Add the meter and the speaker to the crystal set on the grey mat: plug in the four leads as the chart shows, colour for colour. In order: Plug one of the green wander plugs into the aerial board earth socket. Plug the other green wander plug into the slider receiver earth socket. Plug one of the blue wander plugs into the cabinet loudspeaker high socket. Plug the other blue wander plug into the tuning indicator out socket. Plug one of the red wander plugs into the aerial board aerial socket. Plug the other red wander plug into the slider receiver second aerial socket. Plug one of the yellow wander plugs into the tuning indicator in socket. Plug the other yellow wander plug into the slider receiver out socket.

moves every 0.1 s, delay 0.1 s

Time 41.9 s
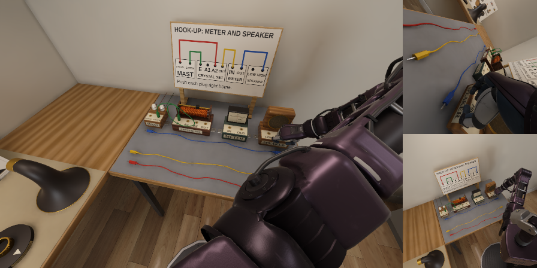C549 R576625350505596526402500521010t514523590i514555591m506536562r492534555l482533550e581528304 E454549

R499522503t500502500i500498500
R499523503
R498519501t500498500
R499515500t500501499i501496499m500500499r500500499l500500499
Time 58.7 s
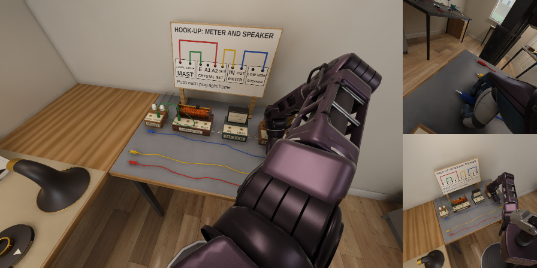C549 R573638337526596499478505403013t515521591i514557591m506537563r492534556l482533550e566542324 E454549

hold
Rt500503500i501496501
Ri501496501
R500501500t500497499i501496500
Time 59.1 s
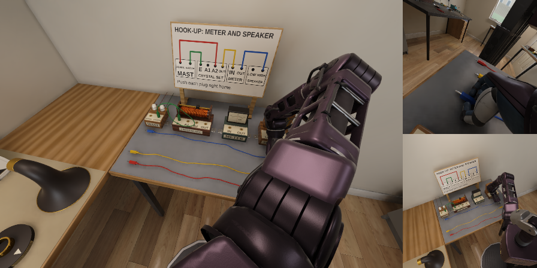C549 R573638337526596499478505403006t515526591i515553591m506537563r492534556l482533550e566542324 E454549

Rt500498499i499500500
Rt500504498i500496498m500500498r500500498l500500499
Rt501511496i501491496m500500497l501500498
Rt501513494i502488494r500500497
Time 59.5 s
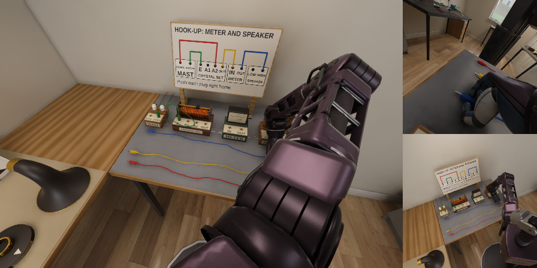C549 R573639337526596499478505403005t515525590i515550591m506537562r492534556l482533550e566542324 E454549

R499498500i502490495m500500497l501500498
R499495499t501508497i501493498m500500497r500500498l501500498
R499490499t501505498i500497499r500500498
R499485499m500500497r500500498l500500498
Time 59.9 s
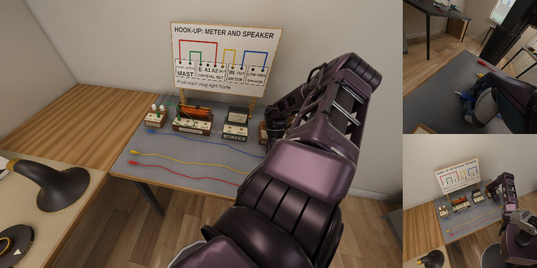C549 R573638337527596499478505403002t514528590i516548590m506537558r492534553l483533548e566541324 E454549

R499484500i501496498r500500498l500500498
R500486499t501505498m500500498r500500498l500500498
R500490499m500500498r500500498l500500498
hold
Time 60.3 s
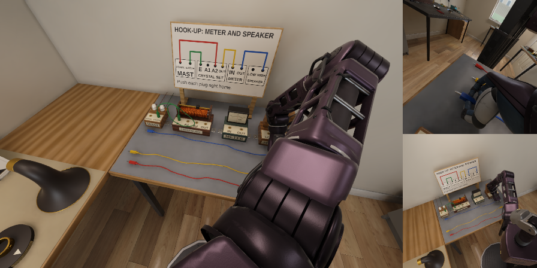C549 R573633337526596499478505403002t515527590i516548591m506537555r492534550l483533545e565535324 E454549

Rt501506498i501494498m500501498r500501498l500501499
hold
hold
R499494500503503505500
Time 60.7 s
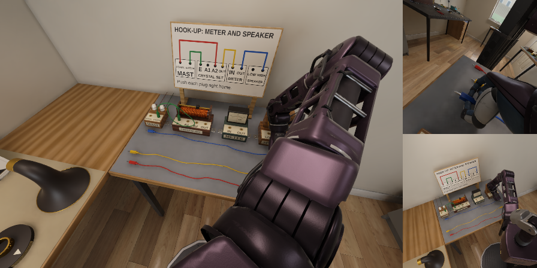C549 R573631337526596499478505403003t515527590i516548591m506538553r492534548l482534544e564534324 E454549

R500488501507506510500
R502482501511509514500t501507497i500495498r499501499l500501499
R503481501513511516500
R504481501514511518500
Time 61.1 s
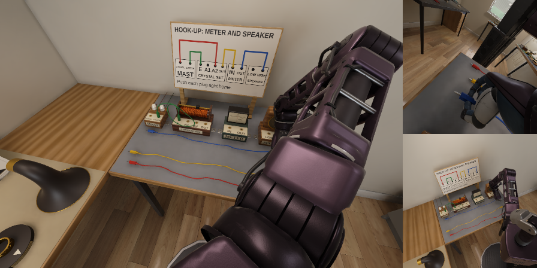C549 R573628338516599506471510405003t515527591i516547591m506538553r492535548l482534543e565528321 E454549

R504483502514511518500
R503484502514510518500
R503484503514510518500
R503485503513510519500
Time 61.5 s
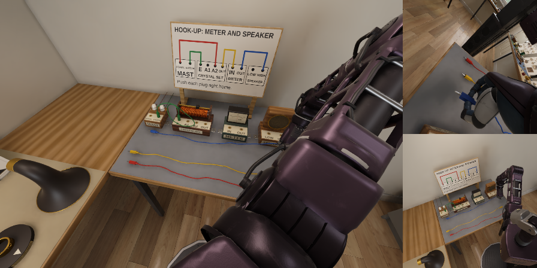C549 R574621340493597525453519414003t515527591i516548591m506538553r491535547l482535543e571521312 E454549

R503486504513511519500
R502488504513511518500
R502488505514511518500
R502489505514512518500
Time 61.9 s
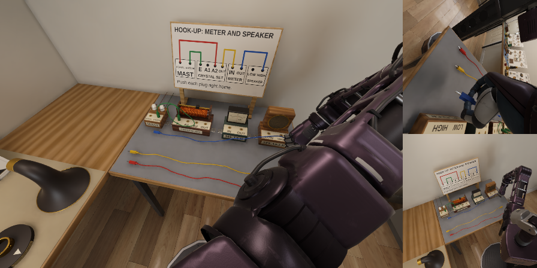C549 R575614342473584547434519428003t515527591i516548591m506538553r491535547l482535543e581522300 E454549

R502489505513512517500
R502489506513513517500
R502490506513513517500
R502491507513514516500
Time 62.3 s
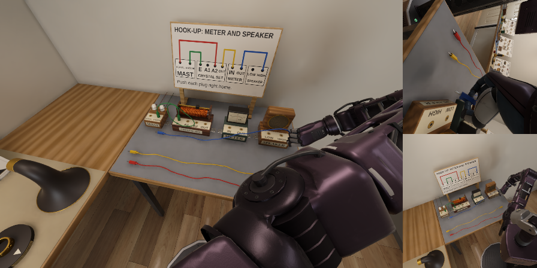C549 R576610345465568564420514441003t515527591i516548591m506538553r491535547l482535543e585526294 E454549

R501492507513516515500
R500493507513517513500
R500493507512518511500
R500494507511520509500
